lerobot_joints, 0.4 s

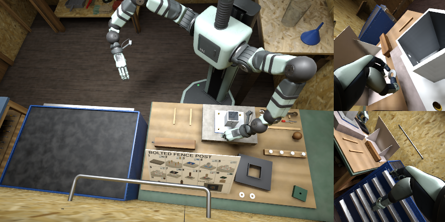R joints 141 24 -29 93 -65 -27 -57, 507 -283 214, 13 23 -96, 49 83 26, 81, tips 13 -10 103, 18 89 104, 3 90 105, -11 90 102. L joints 162 37 -43 124 -26 -14 -82, 367 376 114, 0 -1 -100, -81 59 -1, 12, tips 14 -22 91, 14 -55 92, 5 -37 57, -9 -35 50. Torso joints 708. Base. Camera 725 400 1136, -21 -33 -92, -71 70 -9
{"right_j1.pos": 140.9, "right_j2.pos": 23.9, "right_j3.pos": -29.0, "right_j4.pos": 93.3, "right_j5.pos": -64.9, "right_j6.pos": -27.3, "right_j7.pos": -56.7, "right_grip.pos": 100, "right_thumb_x.pos": 12.6, "right_thumb_y.pos": -10.4, "right_thumb_z.pos": 103.3, "right_index_x.pos": 17.7, "right_index_y.pos": 89.0, "right_index_z.pos": 104.3, "right_middle_x.pos": 3.3, "right_middle_y.pos": 89.6, "right_middle_z.pos": 105.3, "right_ring_x.pos": -10.5, "right_ring_y.pos": 89.9, "right_ring_z.pos": 102.2, "left_j1.pos": 161.8, "left_j2.pos": 37.5, "left_j3.pos": -43.1, "left_j4.pos": 124.3, "left_j5.pos": -26.3, "left_j6.pos": -14.4, "left_j7.pos": -82.5, "left_grip.pos": 14, "left_thumb_x.pos": 14.0, "left_thumb_y.pos": -21.8, "left_thumb_z.pos": 90.8, "left_index_x.pos": 14.5, "left_index_y.pos": -54.8, "left_index_z.pos": 91.8, "left_middle_x.pos": 5.4, "left_middle_y.pos": -37.2, "left_middle_z.pos": 56.5, "left_ring_x.pos": -8.7, "left_ring_y.pos": -34.7, "left_ring_z.pos": 50.3, "t1.pos": 708.2, "forward.pos": 0.0, "left.pos": 0.0, "turn_left.pos": 0.0}

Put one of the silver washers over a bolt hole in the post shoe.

{"right_j1.pos": 140.8, "right_j2.pos": 23.9, "right_j3.pos": -28.9, "right_j4.pos": 93.2, "right_j5.pos": -64.9, "right_j6.pos": -27.2, "right_j7.pos": -56.7, "right_grip.pos": 100, "right_thumb_x.pos": 12.5, "right_thumb_y.pos": -10.3, "right_thumb_z.pos": 103.3, "right_index_x.pos": 17.8, "right_index_y.pos": 89.0, "right_index_z.pos": 104.3, "right_middle_x.pos": 3.3, "right_middle_y.pos": 89.6, "right_middle_z.pos": 105.3, "right_ring_x.pos": -10.6, "right_ring_y.pos": 89.9, "right_ring_z.pos": 102.2, "left_j1.pos": 155.7, "left_j2.pos": 33.3, "left_j3.pos": -64.3, "left_j4.pos": 125.8, "left_j5.pos": -47.4, "left_j6.pos": -22.9, "left_j7.pos": -95.9, "left_grip.pos": 0, "left_thumb_x.pos": 14.1, "left_thumb_y.pos": -25.8, "left_thumb_z.pos": 88.9, "left_index_x.pos": 15.5, "left_index_y.pos": -48.7, "left_index_z.pos": 89.9, "left_middle_x.pos": 5.4, "left_middle_y.pos": -37.2, "left_middle_z.pos": 54.6, "left_ring_x.pos": -8.8, "left_ring_y.pos": -35.7, "left_ring_z.pos": 48.4, "t1.pos": 708.4, "forward.pos": 0.0, "left.pos": -0.1, "turn_left.pos": 0.0}
